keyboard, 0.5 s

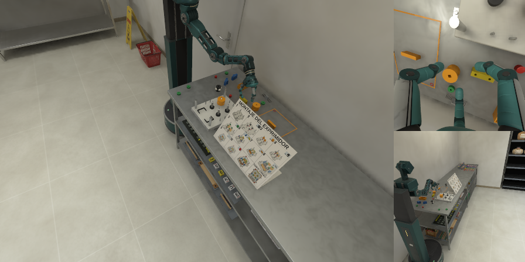R 396 891 1007, 13 97 -21, -22 23 95, 70, tips 0 -43 152, 38 22 153, -37 21 153. Base. Camera 1005, 3 79 61, 100 -3 0

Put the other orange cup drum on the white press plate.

> d57 r1 s2 k6 q16 j1 x1
